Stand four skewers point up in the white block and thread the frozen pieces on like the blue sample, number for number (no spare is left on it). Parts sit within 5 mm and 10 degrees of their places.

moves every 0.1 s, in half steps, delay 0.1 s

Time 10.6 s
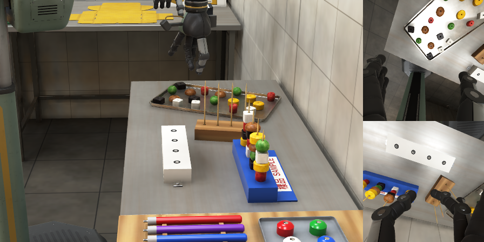C523 R511627633499600499457500590025t500478645i523604628m500520647r477567650e452529597 L494611751500600500543500410126t500576645i523426647m500426647r477426647e437523798

Rr500494501
R496496499r500493501
R496486499r500493501e502490500 L498488502e503492496
R496472501r500493500e504474501 L498472502e503476496
R498456502r500494500e504462501 L496456499e503462496
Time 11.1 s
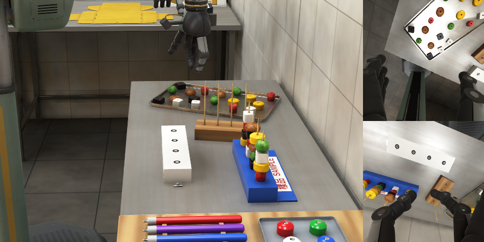C523 R512625633499600499457500590024t500478645i523604628m500520647r477557652e452526597 L494608751500600500543500410126t500576645i523426647m500426647r477426647e437521798

R496446501r500494500e502456502 L496448499e501454494
R496446501r500494500e502454502 L496448501e499454494
R496452501r500494499e504458503 L496454501e501458496
R498458500r500494499e506460501 L498458502e503462496
R498460500r500494499e506460501 L498460502e503462496
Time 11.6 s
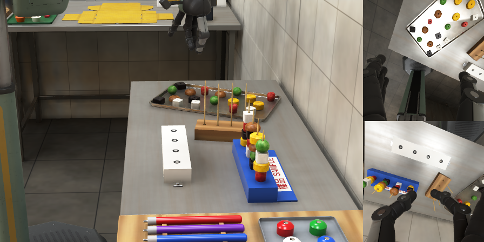C523 R511612633499600499457500590024t500478645i523604628m500520647r477547651e452514597 L494596751500600500543500410126t500576645i523426647m500426647r477426647e436508798

R498462502r500494499e506462501 L496462501e504462499
R496472501r500494499e508468499 L496472501e506468499
R496486501r500494498
Rr500494498
Rr500495498
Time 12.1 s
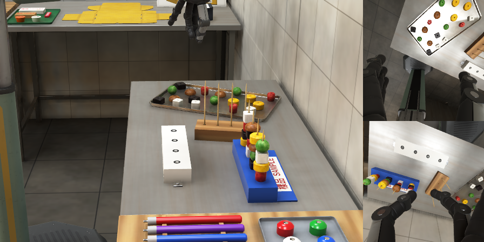C523 R511606633499600499457500590024t500478645i523604628m500520647r477539649e452507597 L494590751500600500543500410126t500576645i523426647m500426647r477426647e437502798

Rr500495498
Rr500496498
B500501499
B501508495
B504519489
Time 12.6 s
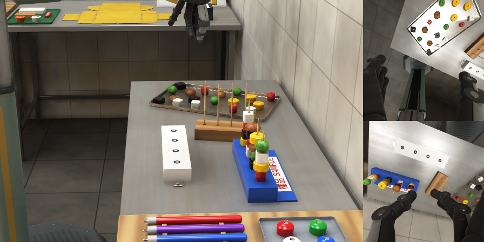C523 R511606633499600500457500590024t500478645i523604628m500520647r477533647e451508597 L494590751500600500543500409126t500576645i523426647m500426647r477426647e437502799

L495498505 B507532481
B509544475
B511552470
B513558466
B514562463
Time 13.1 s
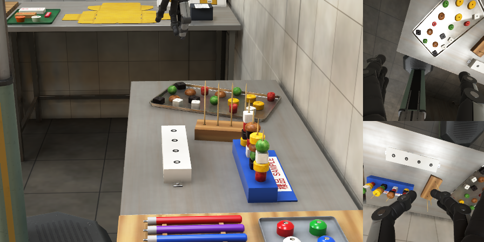C523 R499606644499600499465500594024t500478645i523604628m500520647r477533646e439508610 L492590763500600500535500406126t500576645i523426647m500426647r477426647e438502813

B513561463
B512557466
B511552469
B510544473
B507534479
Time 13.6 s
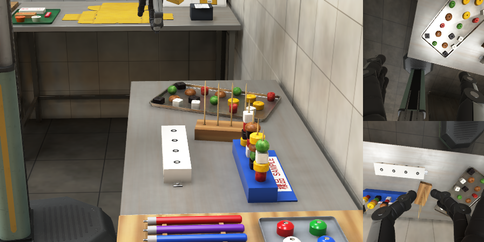C523 R483606660499600499477500597024t500478645i523604628m500520647r477533646e418508635 L492590779500600500522500403126t500576645i523426647m500426647r477426647e445502835

B505522487
B502510494
hold
hold
hold
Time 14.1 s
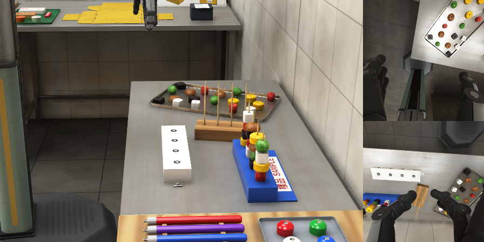C523 R479606664499600500481500598024t500478645i523604628m500520647r477533646e412508644 L492590782500600500519500402126t500576645i523426647m500426647r477426647e448502842

hold
hold
hold
hold
hold
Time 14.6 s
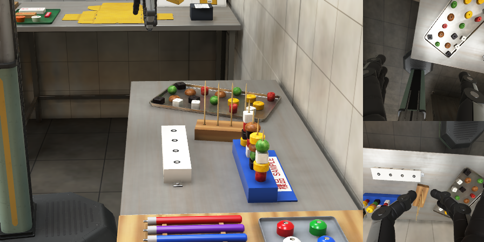C523 R479606664499600499480500598024t500478645i523604628m500520647r477533646e413508644 L492590783500600500519500402126t500576645i523426647m500426647r477426647e448502843

hold
hold
hold
R498498502500502498500
R501502496501502494500
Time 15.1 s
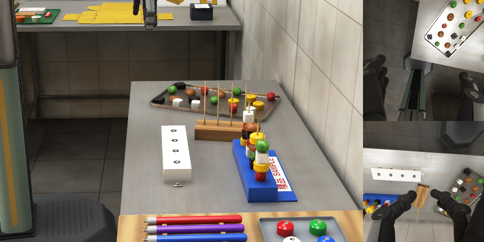C523 R479606664499600500481500598024t500478645i523604628m500520647r477533646e412508644 L492590782500600500519500402126t500576645i523426647m500426647r477426647e448502843

R503506490501504492500
R504508486501506490500e487520488
R508510487502508488500e484528484
R510512487502508486500e482530483
R512514486502508484500e480534483
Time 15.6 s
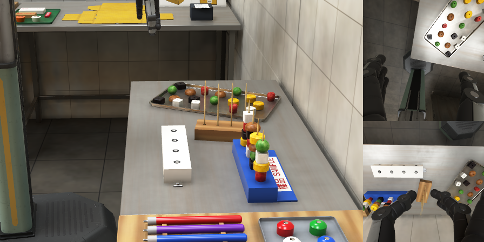C523 R481609660508600501486500599024t500478645i523604628m500520647r477533646e408512641 L492590782500600500519500402126t500576645i523426647m500426647r477426647e448502843

R516518488502508484500e480538481
R519520491502510482500e482542481
R521522495503510480500e482546481
R524522499503510480500e486550482
R528522504503510480500e492550485
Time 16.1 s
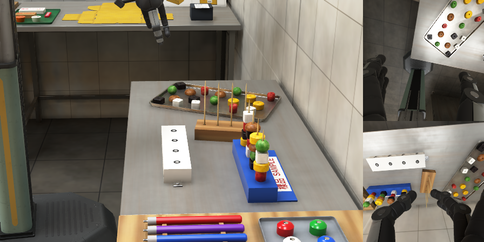C523 R487615658524597503494499600024t500478645i523604628m500520647r477533646e402522636 L492590782500600500519500402126t500576645i523426647m500426647r477426647e448502843

R531520508503508480500e494554485
R533518513502506482500e502550488
R534516517504506482500e505548491
R532514516502506482500e507546493
R534510519502506484500e509540493
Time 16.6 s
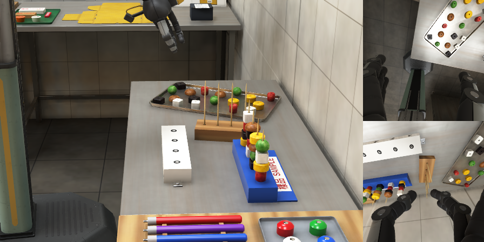C523 R497621660540592504501495600024t500478645i523604628m500520647r477533646e401535633 L492590782500600500519500402126t500576645i523426647m500426647r477426647e448502843

R532508520502506486500e517534496
R530504520502504486500e516532498
R526502520500502488500e514528498
R522500517499502490500e512524498
R518498517499502492500e510514499
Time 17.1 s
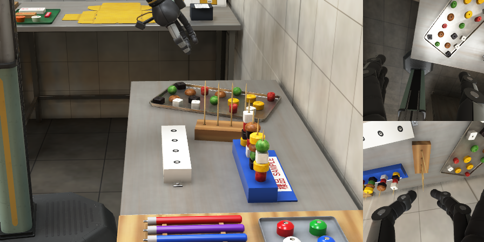C523 R506623665551586503504494600024t500478645i523604628m500520647r477533646e403544632 L492590782500600500519500402126t500576645i523426647m500426647r477426647e448502843

R513498512501502494500e510512499
R507498509501502496500
hold
R499498504
hold
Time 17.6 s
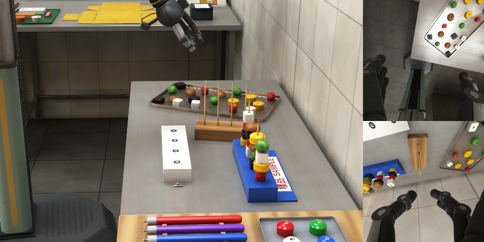C523 R509623667554584502505494600024t500478645i523604628m500520647r477533646e405547631 L492590782500600500519500402126t500576645i523426647m500426647r477426647e448502843

hold
R496518501i500502498
R494542501
R494562501
R494574501500500498500i500502498
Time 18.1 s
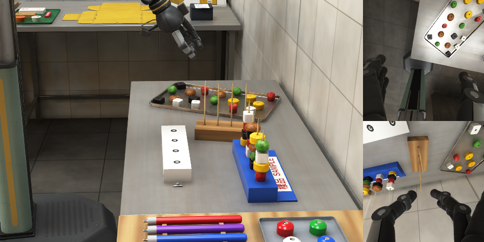C523 R509631667554584502505494600024t500478645i523605627m500520647r477533646e407547632 L492590782500600500519500402126t500576645i523426647m500426647r477426647e448502843

R494582501
R492586501
R494586501
R498580500
R504566503
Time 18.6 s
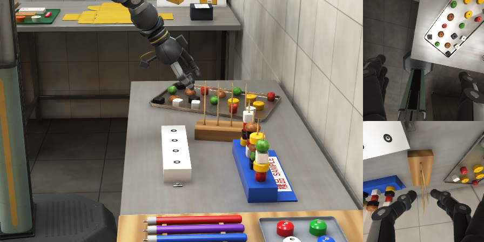C523 R508652667555584503505493600024t500478645i523606625m500520647r477533646e412550632 L492590782500600500519500402126t500576645i523426647m500426647r477426647e448502843

R508546503
R504524503
hold
hold
hold
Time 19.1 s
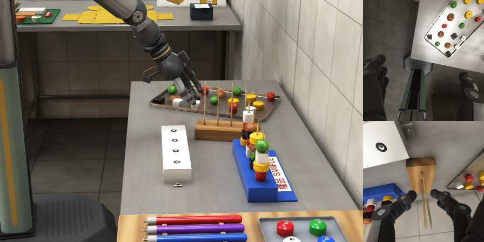C523 R510661667555584503505493600024t500478645i523607625m500520647r477533646e418553633 L492590782500600500519500402126t500576645i523426647m500426647r477426647e448502843

hold
hold
hold
R500496502
hold
hold
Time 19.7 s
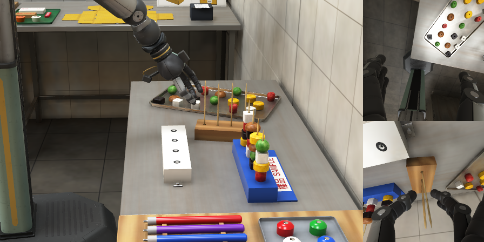C523 R510661667555584503505493600024t500478645i523607625m500520647r477533646e419553633 L492590782500600500519500402126t500576645i523426647m500426647r477426647e448502843

R498498502
hold
R504508503
R514524502
R524540503
R532550504
R530548504
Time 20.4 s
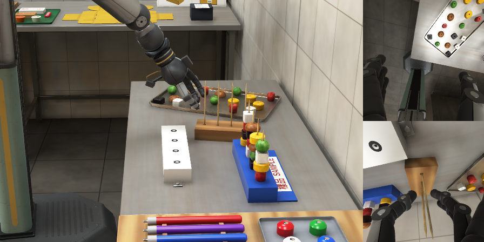C523 R513666667555584503505493600024t500478645i523607625m500520647r477533646e423556635 L492590782500600500519500402126t500576645i523426647m500426647r477426647e448502843

R522536503
R512520502
hold
hold
hold
